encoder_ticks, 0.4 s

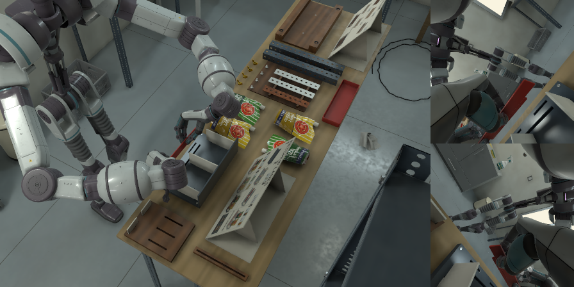R joints 60 36 -56 84 114 -106 -143, 574 -108 110, -8 61 -79, -100 0 10, 0, tips 21 47 153, 30 66 154, 6 67 154. L joints 67 30 -66 82 114 -101 -139, 578 29 110, -9 -54 -84, 100 -3 -9, 0, tips 21 -46 152, 28 -65 153, 6 -66 154. Torso joints 562. Base. Camera 1216 -812 1499, -30 51 -81, 87 50 -1
2728,2457,1410,3002,3342,843,419,0,21,47,153,30,66,154,6,67,154,2809,2390,1293,2983,3349,896,468,0,21,-46,152,28,-65,153,6,-66,154,562,0,0,2048

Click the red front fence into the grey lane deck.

2727,2457,1411,3002,3342,843,418,2,21,46,153,30,68,155,5,68,154,2809,2389,1292,2983,3349,897,469,0,24,-71,142,29,-50,147,7,-56,149,562,0,0,2048
